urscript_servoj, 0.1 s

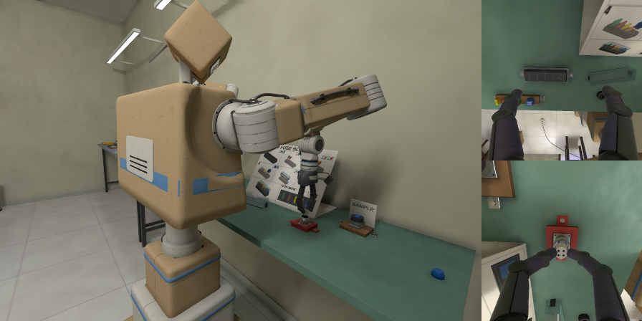R joints 111 26 -115 107 -69 11 -7, 383 -213 869, 0 0 -100, -100 7 0, 14, tips 0 -15 145, 0 15 146. L joints 134 21 -130 80 -75 42 -130, 454 280 1027, 0 0 -100, 0 -100 0, 126, tips 0 75 146, 0 -74 147. Torso joints 450. Base. Camera -309 -581 1168, 69 71 -17, 72 -69 2
servoj([1.9369, 0.4578, -2.0143, 1.8761, -1.1996, 0.1881, -0.1161]) # right
rq_move(226) # right
set_thumb([0.000, -0.015, 0.145]) # right
set_index([0.000, 0.015, 0.146]) # right
servoj([2.3340, 0.3609, -2.2767, 1.3917, -1.3129, 0.7279, -2.2606]) # left
rq_move(0) # left
set_thumb([0.000, 0.075, 0.146]) # left
set_index([0.000, -0.074, 0.147]) # left
set_torso([0.450])
set_base([0.000, 0.000, 0.0000])

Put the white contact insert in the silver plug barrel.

servoj([1.9313, 0.4574, -2.0152, 1.8793, -1.1973, 0.1812, -0.1127]) # right
rq_move(255) # right
set_thumb([0.000, -0.008, 0.142]) # right
set_index([0.000, 0.004, 0.142]) # right
set_base([0.000, 0.000, -0.0001])
